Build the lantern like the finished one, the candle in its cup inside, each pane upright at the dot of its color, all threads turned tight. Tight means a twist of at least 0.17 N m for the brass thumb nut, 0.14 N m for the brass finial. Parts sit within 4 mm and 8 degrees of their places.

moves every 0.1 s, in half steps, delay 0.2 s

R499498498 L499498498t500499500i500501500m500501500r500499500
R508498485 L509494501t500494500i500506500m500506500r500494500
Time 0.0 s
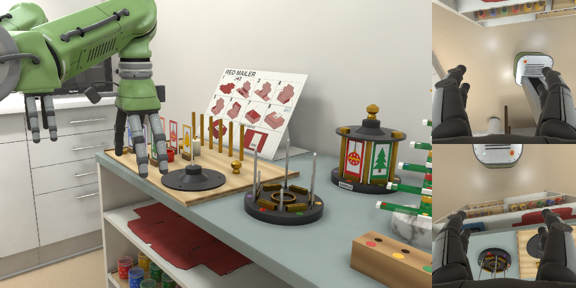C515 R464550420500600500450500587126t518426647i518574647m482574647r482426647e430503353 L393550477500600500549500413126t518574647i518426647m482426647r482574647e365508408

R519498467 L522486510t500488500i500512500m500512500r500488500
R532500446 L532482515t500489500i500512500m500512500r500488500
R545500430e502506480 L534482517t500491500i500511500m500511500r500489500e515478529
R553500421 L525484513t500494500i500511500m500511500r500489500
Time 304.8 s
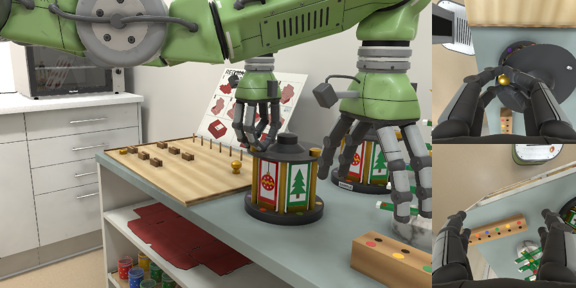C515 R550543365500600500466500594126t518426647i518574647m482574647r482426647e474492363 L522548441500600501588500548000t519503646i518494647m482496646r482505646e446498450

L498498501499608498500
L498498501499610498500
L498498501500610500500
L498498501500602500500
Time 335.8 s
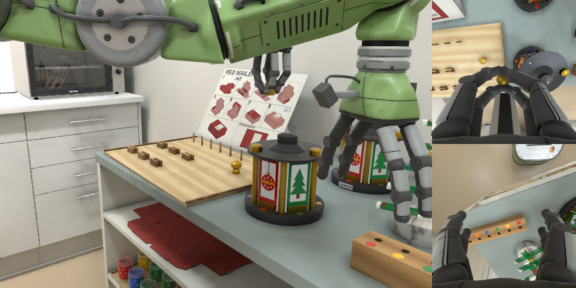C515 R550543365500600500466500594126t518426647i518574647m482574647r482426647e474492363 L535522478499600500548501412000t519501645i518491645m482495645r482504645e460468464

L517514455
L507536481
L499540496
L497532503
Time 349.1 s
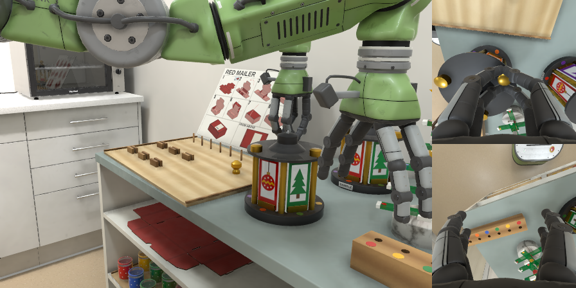C515 R550543365500600500466500594126t518426647i518574647m482574647r482426647e474492363 L543548462499600500583500556000t519503646i518494647m482496646r482506646e466493458

L496498501499610498500
L496498501500610500500
L496498501500602500500
L498498501500564500500
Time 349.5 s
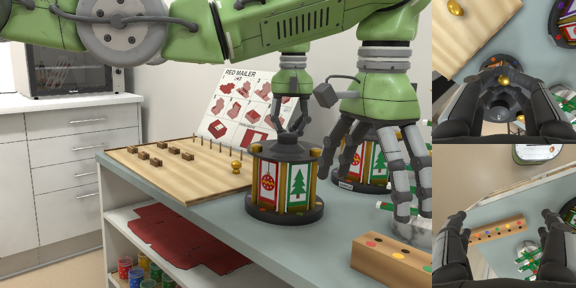C515 R550543365500600500466500594126t518426647i518574647m482574647r482426647e474492363 L543548463500600500599500488000t519503646i518494647m482496646r482505646e466496458

hold
L496498499t500477486i500536475m500533477r500467477
Lt500482490i500530482m500526484r500473484
Lt499483490i500529482
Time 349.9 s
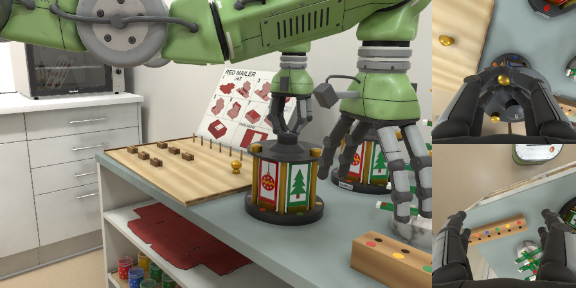C515 R550543365500600500466500594126t518426647i518574647m482574647r482426647e474492363 L543548463500600500582500443000t519503646i518494647m482496646r482505646e467498458

L498498501500490500500t499489493i500521487m500518489r500481489
L496498501500472500500t499501498i500505495m500503497r500496497
L496498499500438500500t499509501i500494499m500492500r500507500
L497498499499408498500t500509501i500492500m500491501r500508501
L498498501499396498500t500508501
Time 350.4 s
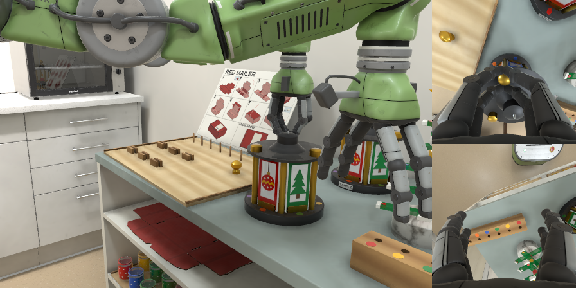C515 R550543365500600500466500594126t518426647i518574647m482574647r482426647e474492363 L543548463500600500587500451000t519505645i518494647m482495646r482506646e467497458

L498500501500394500500
L498500501501392502500
L498498501500392500500
L496498501500392500500t500499500
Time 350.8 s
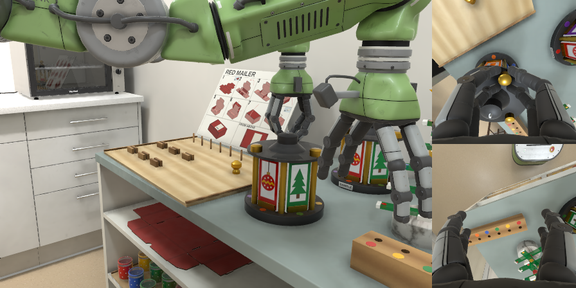C515 R550543365500600500466500594126t518426647i518574647m482574647r482426647e474492363 L543548462500600500597500523012t519514646i518486647m482487647r482513647e466495458

L496498501500392500500
L496498501500394500500
L496498501500394500500
L498498501500392500500
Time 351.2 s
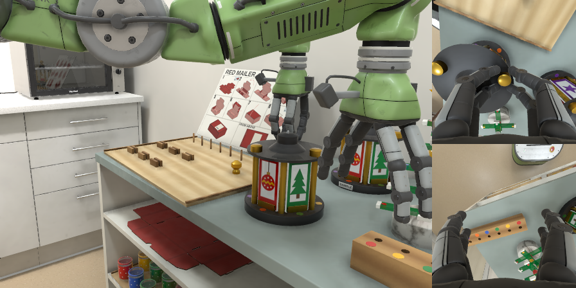C515 R550543365500600500466500594126t518426647i518574647m482574647r482426647e474492363 L543548463500600500550500587012t519514646i518486647m482486647r482513647e466491458

L498498501500392500500e504490501
L498498501500394500500
L496498501500394500500
L496498501500394500500
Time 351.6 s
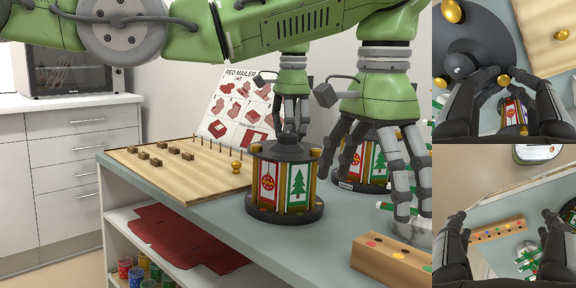C515 R550543365500600500466500594126t518426647i518574647m482574647r482426647e474492363 L543548462500600500482500598012t519514646i518486647m482486647r482513647e466488458

L496498501500392500500
L498498501500392500500
L498498501500392500500
L498498501500394500500
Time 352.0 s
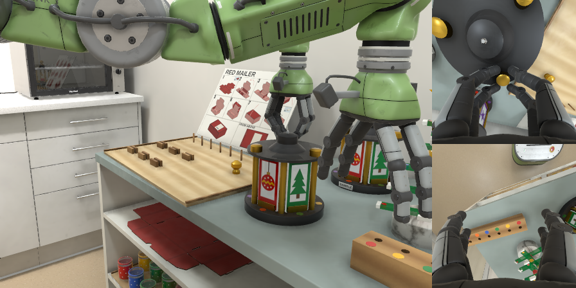C515 R550543365500600500466500594126t518426647i518574647m482574647r482426647e474493363 L543548463500600500411500546012t519514646i518486647m482486647r482513647e466484458

L498498501500392500500
L496498501500392500500
L496500501500394500500
L496500501502394499500
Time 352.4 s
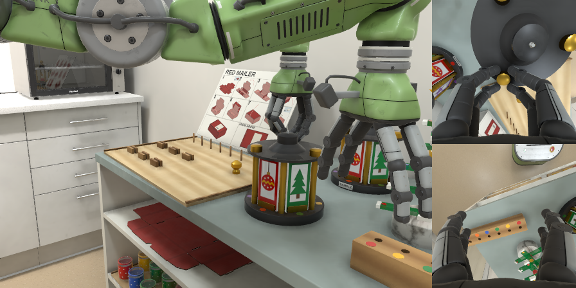C515 R550543365500600500466500594126t518426647i518574647m482574647r482426647e474493363 L543548463500600500406500467012t519514646i518486647m482486647r482513647e466480458

L496498501502392499500
L497498499499392498500
L497498499500394500500
L498498501500394500500
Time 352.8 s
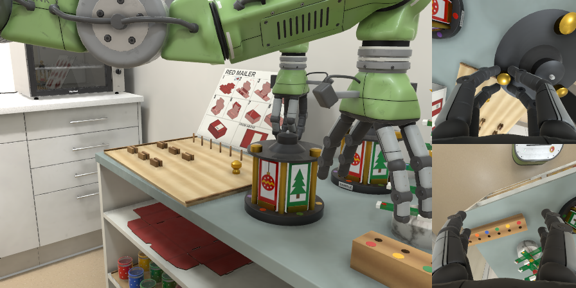C515 R550543365500600500466500594126t518426647i518574647m482574647r482426647e474493363 L543548463500600500459500409012t519514646i518486647m482486647r482513647e466477458

L498498501500400500500
L496498501500436500500
hold
hold
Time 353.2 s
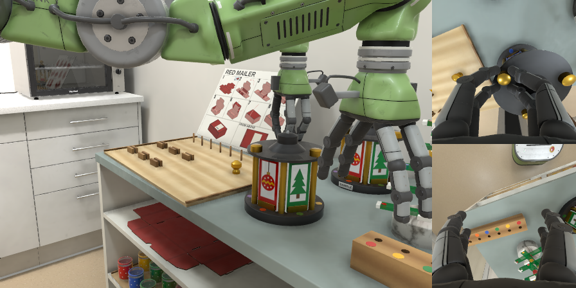C515 R550543365500600500466500594126t518426647i518574647m482574647r482426647e474493363 L543548462500600500527500404012t519514646i518486647m482486647r482513647e466477458

hold
Lt500496500i500505500m500506500r500495500
hold
Lt500496501i500505500r500494500
Lt500496501i500505500m500506500r500494500
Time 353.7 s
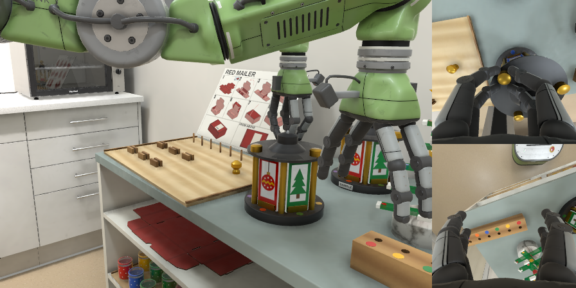C515 R550543365500600500466500594126t518426647i518574647m482574647r482426647e474493363 L543548462500600500544500410012t519513646i518486647m482486647r482513647e466477458

Lt500495500i500505500r500495500
Lt500498499i500502499m500503499r500498499
Lt500489495i500515493m500515493r500485493
Lt500485493i500521490m500521489r500479489
